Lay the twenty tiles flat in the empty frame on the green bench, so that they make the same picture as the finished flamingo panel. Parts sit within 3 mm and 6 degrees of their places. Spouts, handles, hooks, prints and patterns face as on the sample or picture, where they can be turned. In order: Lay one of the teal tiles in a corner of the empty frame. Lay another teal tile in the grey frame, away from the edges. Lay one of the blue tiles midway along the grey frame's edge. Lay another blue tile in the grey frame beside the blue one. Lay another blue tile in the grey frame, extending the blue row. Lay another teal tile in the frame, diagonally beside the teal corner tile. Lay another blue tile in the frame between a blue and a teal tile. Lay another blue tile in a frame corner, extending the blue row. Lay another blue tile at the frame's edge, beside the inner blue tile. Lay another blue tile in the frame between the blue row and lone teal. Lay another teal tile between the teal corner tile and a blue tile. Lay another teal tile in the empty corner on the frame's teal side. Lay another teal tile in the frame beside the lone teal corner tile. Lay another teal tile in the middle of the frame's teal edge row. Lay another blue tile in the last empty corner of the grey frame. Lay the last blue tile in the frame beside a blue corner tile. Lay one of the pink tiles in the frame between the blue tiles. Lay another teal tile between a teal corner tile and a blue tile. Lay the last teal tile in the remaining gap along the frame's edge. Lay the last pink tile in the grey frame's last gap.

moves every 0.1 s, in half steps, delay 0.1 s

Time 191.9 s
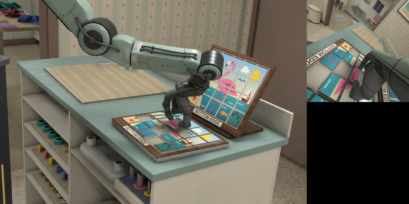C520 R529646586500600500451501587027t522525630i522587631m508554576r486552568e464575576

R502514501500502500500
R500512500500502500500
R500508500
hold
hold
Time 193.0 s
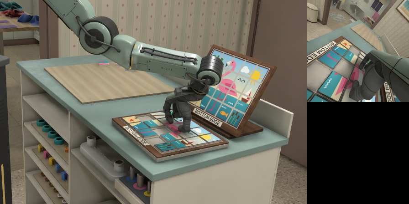C520 R529649586500600500453500588028t522524629i523587630m508554576r486552568e465574576

Rt499497501i499503501
Ri499503501
Rt499497501i499503501
R497500501
R497492501i500503501
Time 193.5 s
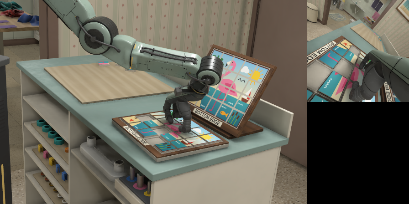C520 R529649586500600500453500588031t521521630i522589630m508554576r486552568e465575576

R497482505
R496472514t500501499i500501500m500499504r500499503
R488470535500504500500t501502499i500499499m500498508r500499506
R481472559500506500500i500498499m500498509r500499506
R474478585500506500500m500500508r500499506
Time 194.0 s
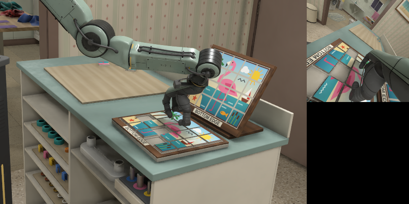C520 R527643592500600500455500589031t522522629i522591631m508552582r486551572e459580579

R470484603500508500500m500500506r500498505
R467492611500510500500r500498505
R466498613502510501500
R465502615502510501500
R465502615502510501500
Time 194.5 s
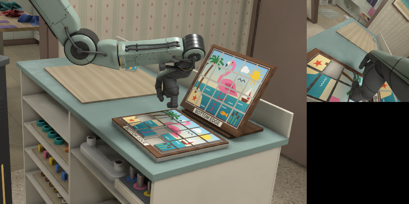C520 R519640617501600499461501592030t522522629i522590630m508552589r486548579e450587589

R464500614502510501500
R466500613503510499500
R468502607503510499500
R471502597502508501500
R476500577502508501500
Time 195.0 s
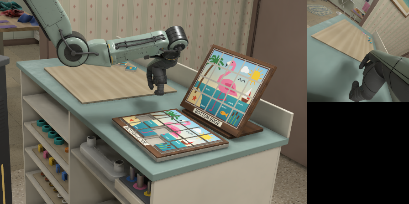C520 R509640650500600499471501596030t522522629i522590630m508552589r486548580e440592601

R485500556503506499500
R491500534
R495500516
hold
hold
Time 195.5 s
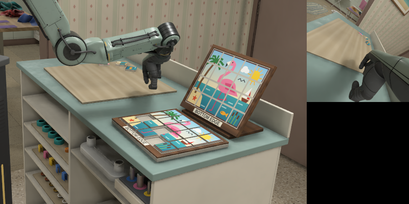C520 R505640661500600499474501597030t522522629i522590630m508552589r486548580e438592604

hold
hold
R500498500
Re500508500
Re502518501
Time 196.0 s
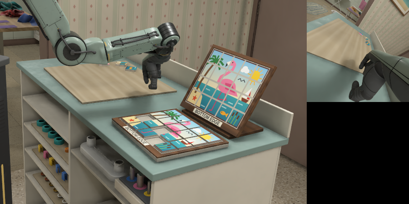C520 R505640661500600500474500597030t522522629i522590630m508552589r486548580e438592604

Re503524502
Re503526502
Re505530503
R500498500e508534502
Re510536503
